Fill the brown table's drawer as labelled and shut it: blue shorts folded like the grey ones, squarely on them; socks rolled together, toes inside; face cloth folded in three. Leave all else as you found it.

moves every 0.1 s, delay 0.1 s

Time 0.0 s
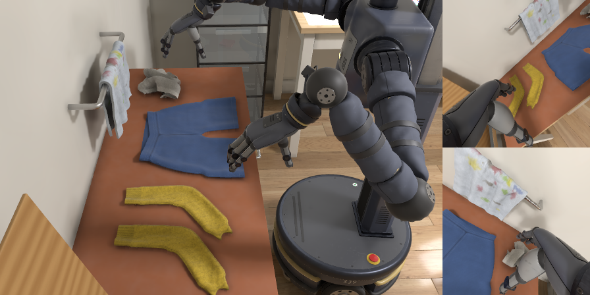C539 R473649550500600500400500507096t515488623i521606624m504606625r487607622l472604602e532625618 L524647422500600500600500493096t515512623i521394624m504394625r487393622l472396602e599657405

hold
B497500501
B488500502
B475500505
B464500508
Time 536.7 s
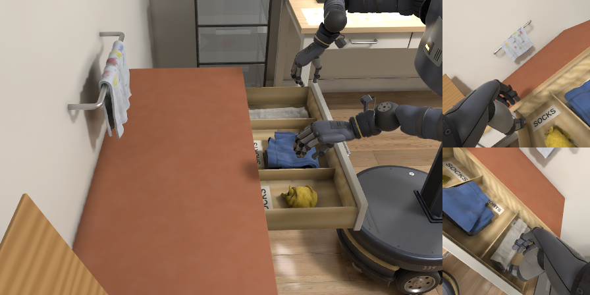C539 R579688577517599503403517485031t515524624i521569626m504570625r487570622l472572609e615647658 L561681472458591502591542495036t515478624i521428625m504428625r488428622l472426609e659624416

R504495496
hold
hold
hold
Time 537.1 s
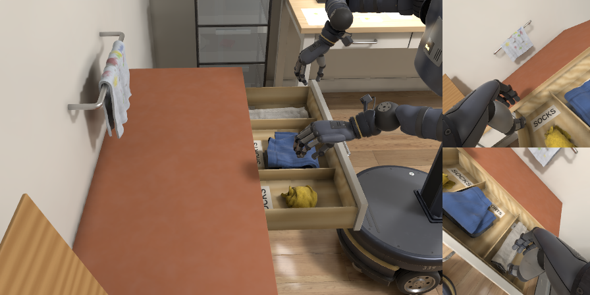C539 R581686576514599502402514484031t515524624i521569626m504570625r487570622l472572609e614647658 L560681472458591502590542495036t515478624i521428625m504428625r488428622l472426609e659624416

R505500498500499500500t500506500i500494500m500495500r500494500l500495500
R511500494500499499500
R519501489501498498500i500493500m500495500r500494500l500495500e494499494
R526502485501497497500t500505500i500493500m500495500r500494500l501494500e492500490
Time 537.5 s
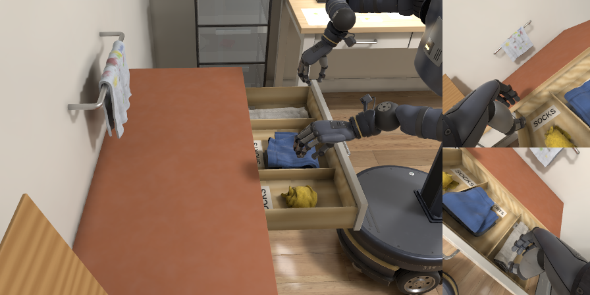C539 R585687573515599503403515482020t515529624i521564626m504565625r487565622l472568609e613647656 L560681472458591502591542495036t515478624i521428625m504428625r488428622l472426609e659624416

R530504483501496496500t500504500i500493500m500495500r500494500l501494500e491502487
R531505483501496496500t500504500i500493500m500495500r500494500l500494500e491506484
R532507483500496500500t500505500i500493499m500495500r500494500l500494500e493510485
R533511482499495503500t500505500i500493499m500495500r500494500l500494500e494512485
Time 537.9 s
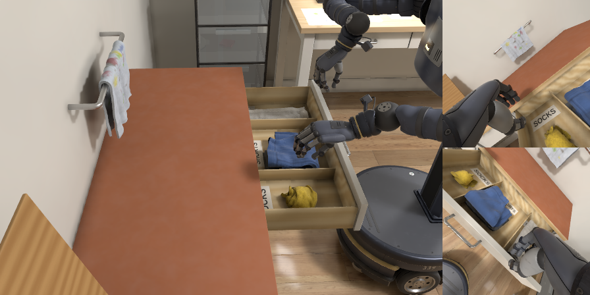C539 R597688567519598505405519477010t515533624i521556626m504560625r487558622l472561609e610648652 L560681472458591502591542495036t515478624i521428625m504428625r488428622l472426609e659625416

R533515482498494505500t500505500m500495500r500494500l500494500
R532519483498494507500t500505500m500495500r500495499l500494500
R526522487497494508500t500505500i500499500m500495500
R517522492497494509500m500498500
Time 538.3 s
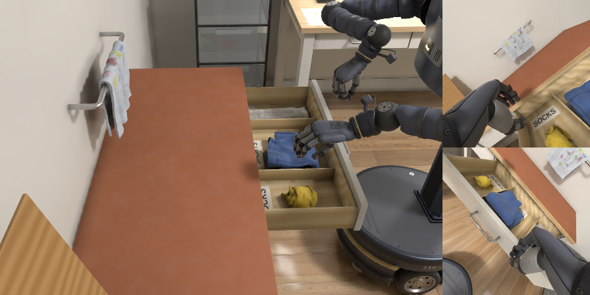C539 R611696560509600503406510468000t515539625i521551625m504554626r487551622l472554610e609655645 L560681472458591502591542495036t515478624i521428625m504428625r488428622l472426609e659625416

R509521497496496512500t501511496i500494498m500497498
R504521501494497514500t503525489i499486494m500493496
R502520503493497515500t504528486i498484493m500492496
R502519504493497516500t503518492i498488495m500496498e518513514
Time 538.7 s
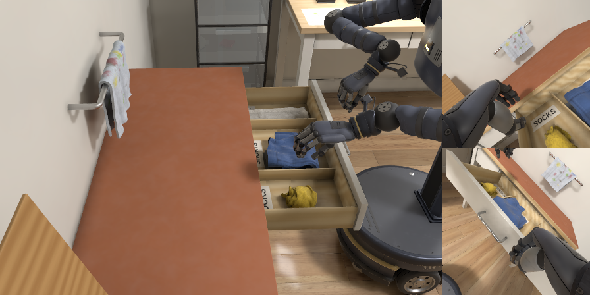C539 R614705559491600496408490463000t514545623i522551625m504550624r487551621l472553610e613663646 L560681472458591502591542495036t515478624i521428625m504428625r488428622l472426609e659625416

R502518503493497516500t502507498i497494498m501499500e516511513
R501517503494498516500t500493502i497502501m501501501
R500516503494500516500
R498515502494501516500t500494501
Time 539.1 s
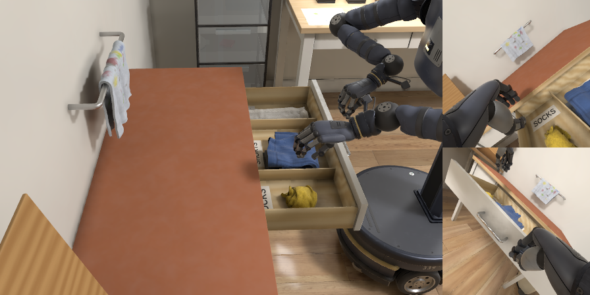C539 R614713560468594486414465462000t514550621i522550625m504551625r487551621l472553610e620669651 L560681472458591502591542495036t515478624i521428625m504428625r488428622l472426609e659625416

R495514502493502516500t500494501i500499500m499501501
R493513502493503516500i501500500e511513499
R492512502494503516500t499494501i501501500e508511497
R491511502494503514500e507510496
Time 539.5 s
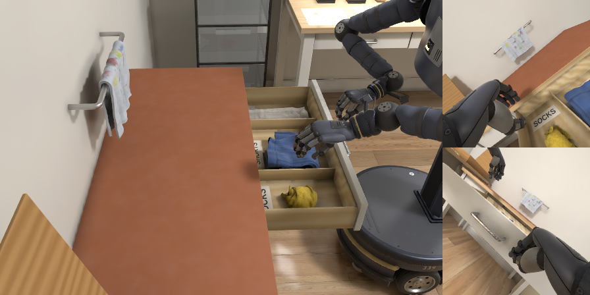C539 R610719560444580478426440470000t513548621i523548625m503550625r487551621l472552610e627676652 L560681472458591502590542495036t515478624i521428625m504428625r488428622l472426609e659625416

R492507502496502510500t499495501i501503501
R495504501497501507500
Rt499495500m500503501
R499501500500500501500i501503501
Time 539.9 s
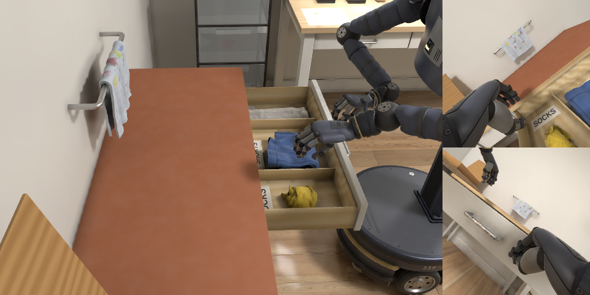C539 R607721561435572475433431475000t513547620i524549625m503550625r487551621l472552610e629679651 L560681472458591502591542495036t515478624i521428625m504428625r488428622l472426609e659625416

Rm499503501
hold
Rt500507498i499496498m500498499
R496500500499501501500t503522491i498487495m501493497
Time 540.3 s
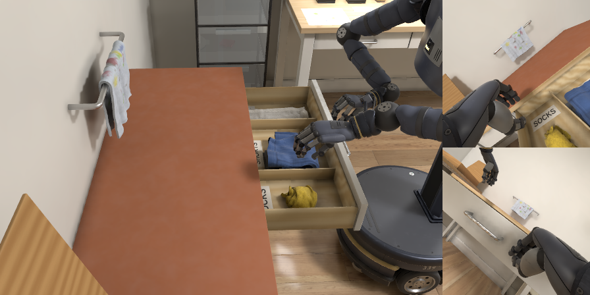C539 R607721561435572475433431474000t512543620i524550626m502552626r487551621l472552610e629679651 L560681472458591502591542495036t515478624i521428625m504428625r488428622l472426609e659625416

R492500500499502502500t506534481i497480489m502489494
R491500500500502502500t505527485i496485492m502490495
R492500500500502502500t502512493i498494496m502493496
R493500500t502503500i503497499m502496498
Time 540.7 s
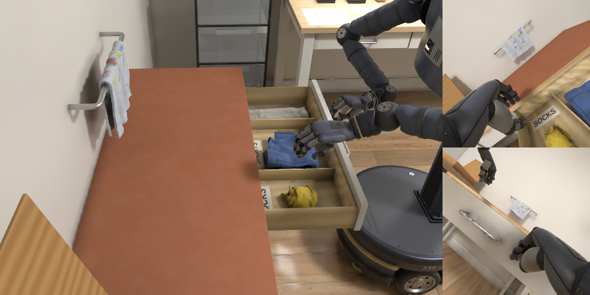C539 R604721561432570477434428477000t512556616i520543622m502551625r487551621l472552610e629679651 L560681472458591502591542495036t515478624i521428625m504428625r488428622l472426609e659625416

R494501500499502501500t501495504i503502501m502498499
R494501500t498486507i500508502m501500500
R495500500500501502500t498486506
R494499500500501502500i500505501
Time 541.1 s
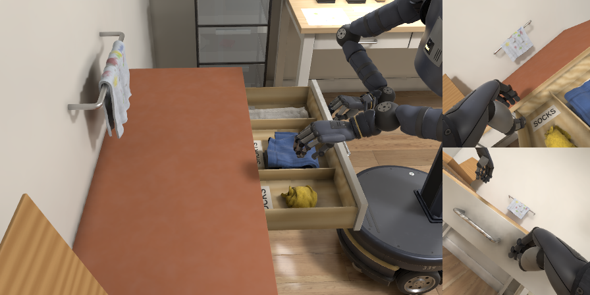C539 R601721560431568477435427479000t514555618i523547623m504551625r487550621l472552610e629680650 L561681472458591502590542495036t515478624i521428625m504428625r488428622l472426609e659625416

R492500499499502502500t497487505i501504502
R488500500499503502500i502504502r500501501e495499495
R484501500499503502500t496488504i502504502m500502501
R479501500500503503500i502504502m499503501
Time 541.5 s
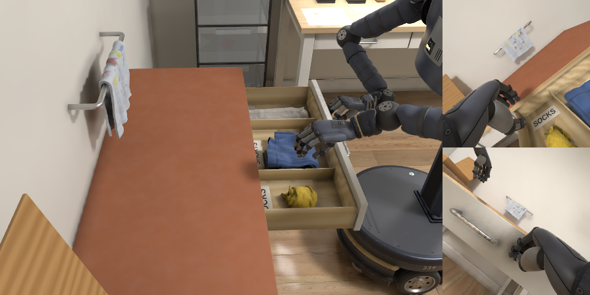C539 R599721560428566479437425482000t515553619i524547623m504548624r488549621l472552610e628680648 L561681472458591502590543495036t515478624i521428625m504428625r488428622l472426609e659624416

R478502500500503503500t495488503
R477502501499503504500i502505502 L499501500
R475502502499504504500i503505502
R474502502499504503500t495489503
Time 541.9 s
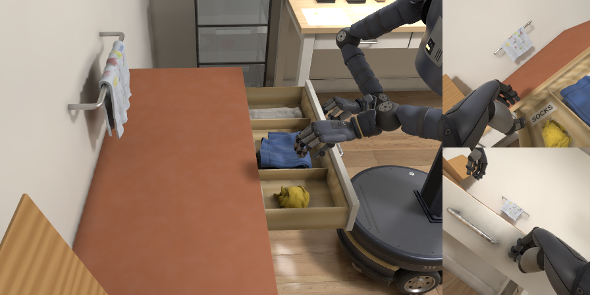C539 R594721559424562481440421485000t514552618i524547624m504547624r488549621l472552610e627681646 L561681471458591502590542495036t515478624i521428625m504428625r488428622l472426609e660624416

R474502502499504503500e493499493
R474502502500505504500i502504502m499505502e492499492
R473503502500505504500e494500492
R473503503499505504500i501502501e495500493
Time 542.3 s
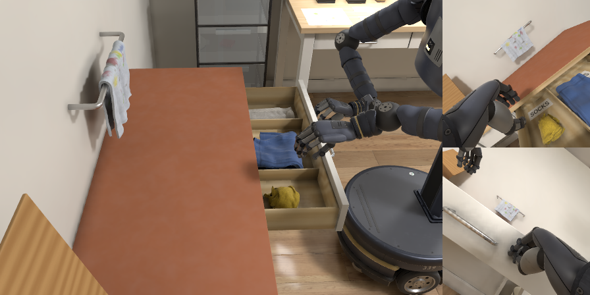C539 R585721559419556485445417490000t515548619i526549625m504547624r488549621l472552610e625682642 L561681471458591502590542495036t515478624i521428625m504428625r488428622l472426609e660625416

R474503503499504504500i501503501e495499493
R474502503500504503500
R473502503500504503500t495492502
R474502504
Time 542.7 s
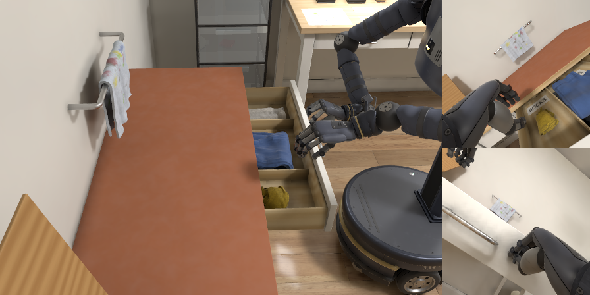C539 R578721559416553488448415493000t514548619i526548625m503547624r488550622l472552610e624682639 L561681471458591502590542495036t515478624i521428625m504428625r488428622l472426609e660625416

R476502504m499505502
R478502504501502500500
R481502504
R486502504
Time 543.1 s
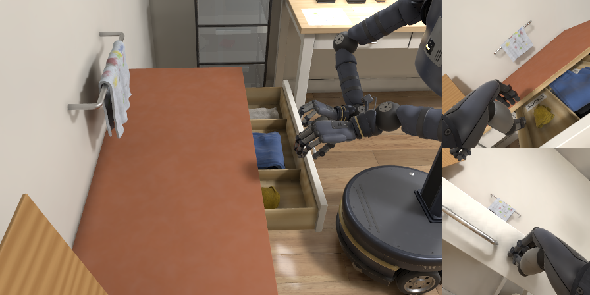C539 R571721558415552488449414494000t514547619i525548625m503547624r487550622l472552610e623682638 L561681471458591502590542495036t515478624i521428625m504428625r488428622l472426609e660625416

hold
hold
R488502504
R484502504
R480502504
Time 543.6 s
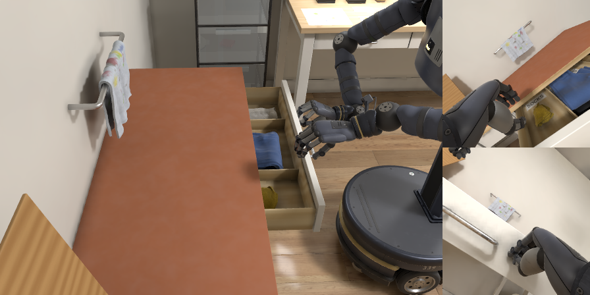C539 R570721558415552488449414494000t514547619i525548625m503547624r487550622l472552610e623682638 L561681471458591502590542495036t515478624i521428625m504428625r488428622l472426609e660625416

R478502504e493494497
R476502504e492494496
R474502504e493495496
R472502504e494495496
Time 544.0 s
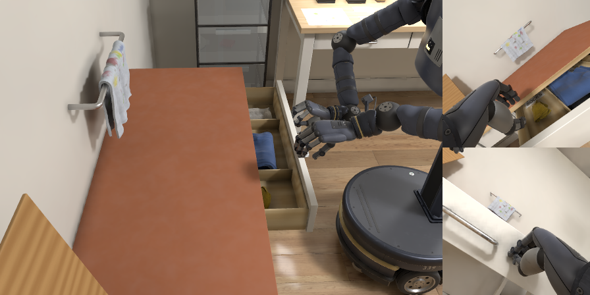C539 R564721558415551489449414494000t514547619i525548625m503547624r487550622l472552610e620680636 L561681471458591502590542495036t515478624i521428625m504428625r488428622l472426609e660625416

R470502504e493495495
R470502505
R470502505
R471502505
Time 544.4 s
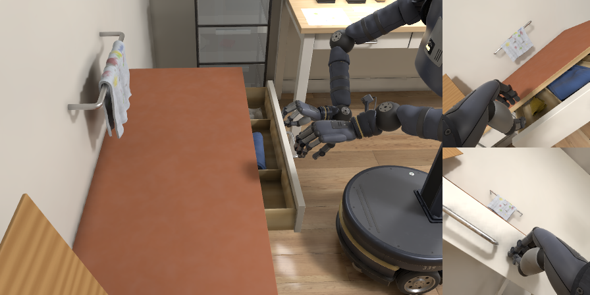C539 R555721558415551488449414494000t514547619i525548625m503547624r487550622l472552610e618678634 L561681471458591502590542495036t515478624i521428625m504428625r488428622l472426609e660625416

R471502505
R470502505
R470501505e492494491
R471501505
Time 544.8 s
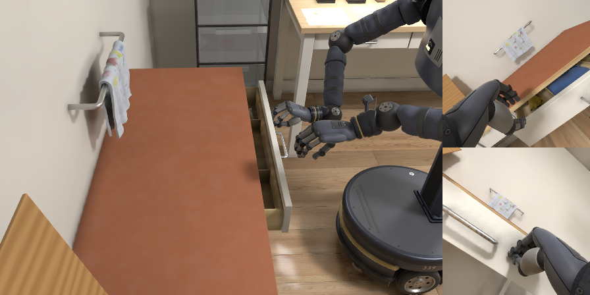C539 R547721557415551488449414494000t514547619i525548625m503547624r487550622l472552610e616678632 L561681471458591502590542495036t515478624i521428625m504428625r488428622l472426609e660625416

R473501505
R475501505
R476501505
R477501505
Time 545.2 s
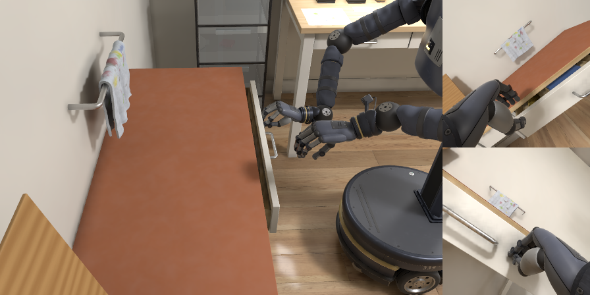C539 R539721557415551489449414493000t514547619i525547625m503547624r488550622l472552610e614676629 L561681471458591502590542495036t515478624i521428625m504428625r488428622l472426609e660625416

R479501505
R481501505
R483501505
hold
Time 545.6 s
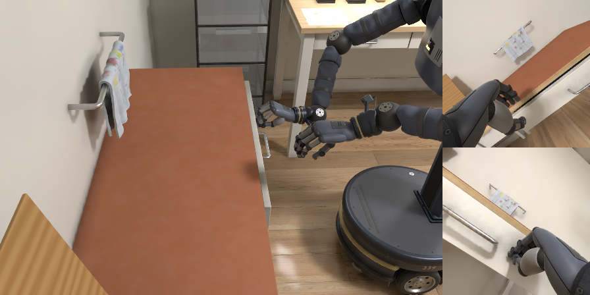C539 R534721557415551489449414494000t514547619i525547625m503547624r488550622l472552610e613676627 L561681471458591502590542495036t515478624i521428625m504428625r488428622l472426609e660625416

hold
hold
R491501506
R489501506
R487501506
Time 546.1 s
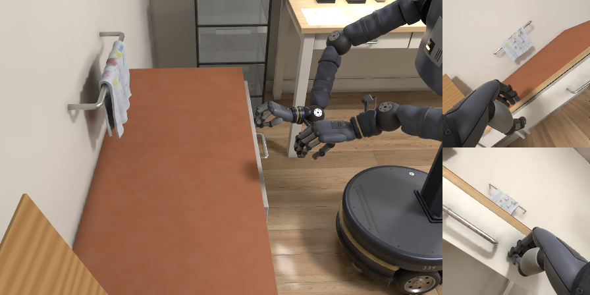C539 R532721557415552488449414494000t514546619i525547625m503547624r488550622l472552610e613676626 L561681471458591502590542495036t515478624i521428625m504428625r488428622l472426609e660625416

R487501506
R488501506
R488501506
R488501506
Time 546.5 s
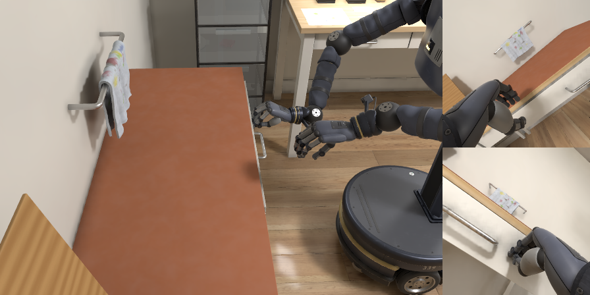C539 R530721557415551489449414494000t514546619i525547625m503547624r488550622l472552610e613676626 L561681471458591502590542495036t515478624i521428625m504428625r488428622l472426609e660625416

R488501506e496496496
R488501506
R488501506
R488501506
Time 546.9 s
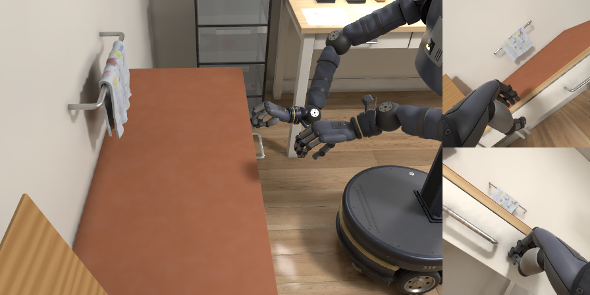C539 R529721557415551489449414493000t514546619i525547625m503547624r488550622l472552610e612675625 L561681471458591502590542495036t515478624i521428625m504428625r488428622l472426609e660624416

R488501506
R488501506
R488501506
R488501506
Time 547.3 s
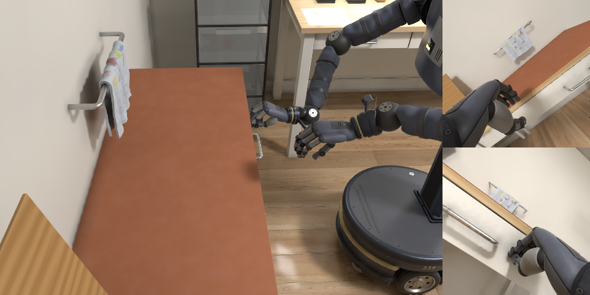C539 R528721557415552489449414494000t514546619i525547625m503547624r488550622l472552610e612675624 L561681471458591502590542495036t515478624i521428625m504428625r488428622l472426609e660625416

R488501506
R488501506
R488501506i502506502
R488501506
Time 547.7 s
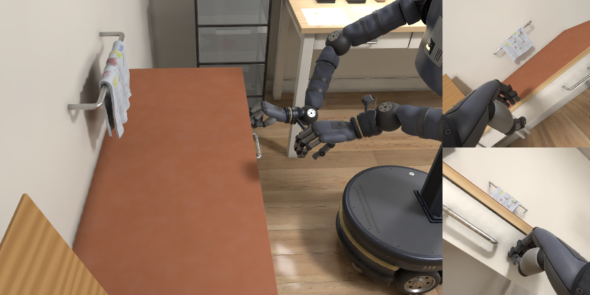C539 R526721557415551489449414494000t514546619i525547625m503547624r488550622l472552610e612675623 L561681471458591502590542495036t515478624i521428625m504428625r488428622l472426609e660625416

R487501506
R486502506
R484502506i502506502m499506503
R498502500500500499500
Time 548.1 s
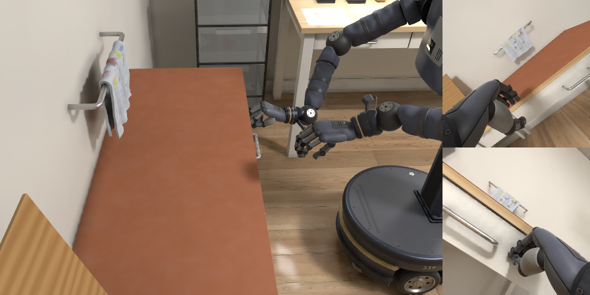C539 R526721556415551488449414494000t514546619i525547625m503547624r488550621l472552610e612675623 L561681472457590502590543495036t515478624i521428625m504428625r488428622l472426609e660624416

hold
R497502500500500500500
hold
Ri501504501
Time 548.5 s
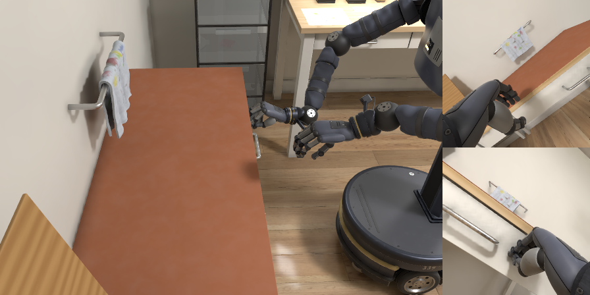C539 R526722556415552488449414494000t513545619i525548625m503548625r487551622l472552610e612675623 L560681472458591502590542495036t515478624i521428625m504428625r488428622l472426609e659625416

hold
R497500501t496494501i501505501m499506502r500502500l500502500
R501500501t496483503i502514503m498516503r499513502l498511502
R506499502501501499500t496468503i501529504m498529504r500524501l498523502
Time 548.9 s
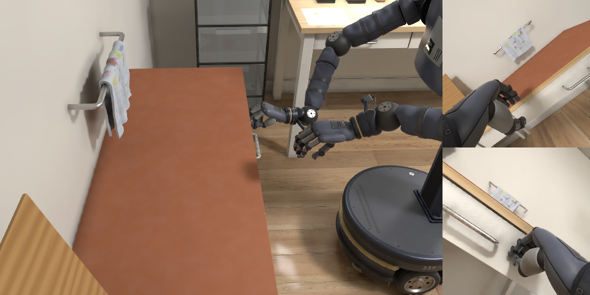C539 R526722556415552488449414494000t513544620i525549625m503549625r487551622l472553610e612675623 L561681472458591502590542495036t515478624i521428625m504428625r488428622l472426609e659625416

R513497503501501498500t499467502i501531502m498530503r500527500l501529500
R518496504500501498500t502477500i499527499m500526500r501518499l502523498
R520496505500501497500t503489500i498521496m501516497e502496515
R522497505501500496500t503497501i496508498r500507499l501505499
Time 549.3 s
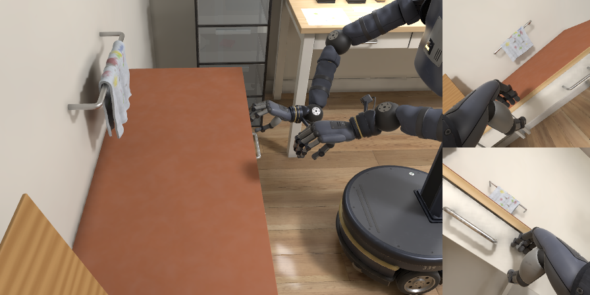C539 R532721557416554490447416494054t510510623i526579628m501579628r487578622l472581611e613675627 L561681472458591502590542495036t515478624i521428625m504428625r488428622l472426609e660624416

R521495505501500496500t502500501i497502499m502502499
R521495506501500496500i498497500
R521494507501499496500
R520494508500499495500t501501500
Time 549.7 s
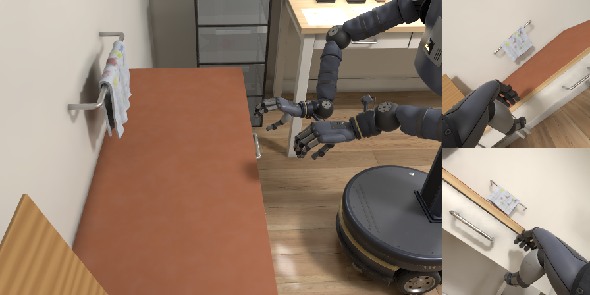C539 R542719560420559491441420493063t513507624i522586626m503585625r487585622l473586610e615673637 L561682472458591502590542495036t515478624i521428625m504428625r488428622l472426609e660624416

R520493508500500495500m500499500e503492517
R520492509501500495500i499499500
R519490510501499495500t501501501
R518490510500499495500t501501501
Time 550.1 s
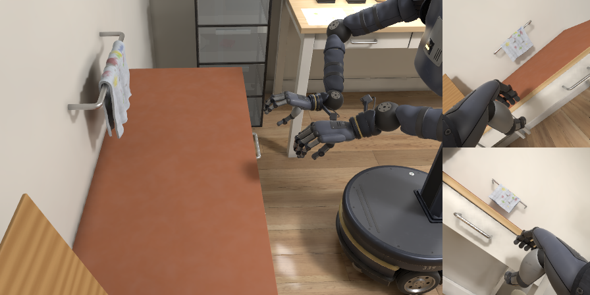C539 R550717564424565491436424492062t514508624i522585625m504585625r487585622l473586610e616671643 L561681472458591502590542495036t515478624i521428625m504428625r488428622l472426609e660624416

R517490510500500495500
R515491510501500496500
R510493508501500497500
R506496504
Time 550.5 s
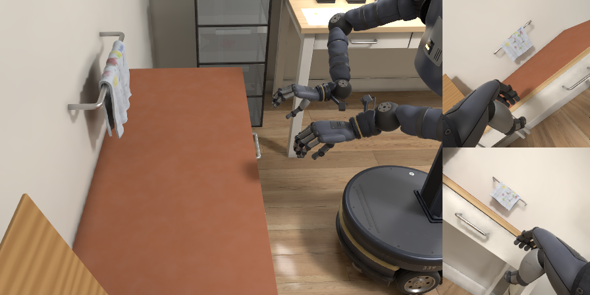C539 R559712569429570491430429490061t514509624i521585625m504585625r487585622l473586610e619667651 L561681472458591502590542495036t515478624i521428625m504428625r488428622l472426609e659624416

hold
hold
R500500500
hold
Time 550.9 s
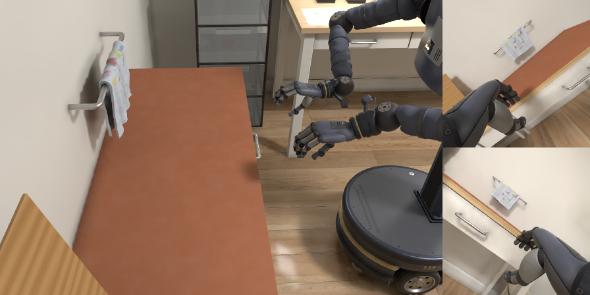C539 R559712569430571491430429490061t515509625i521585625m504585625r487585622l473586610e619667652 L561682472458591502591542495036t515478624i521428625m504428625r488428622l472426609e659624416

hold
hold
hold
hold
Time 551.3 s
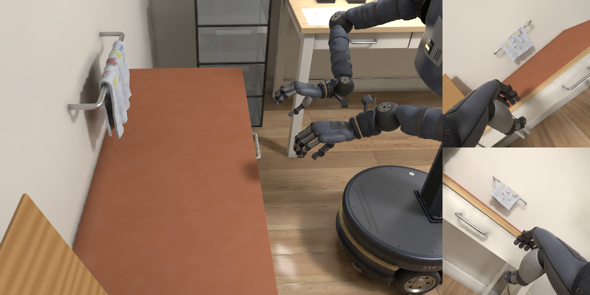C539 R559711569430571491430429490061t515509625i521585625m504585625r487585622l473586610e620667652 L561681472458591502590542495036t515478624i521428625m504428625r488428622l472426609e659624416

hold
hold
hold
hold
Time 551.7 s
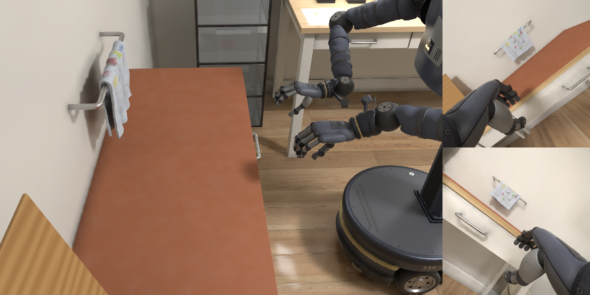C539 R559712569430571491430429490061t515509625i521585625m504585625r487585622l473586610e620667652 L561681472458591502590542495036t515478624i521428625m504428625r488428622l472426609e659624416

done
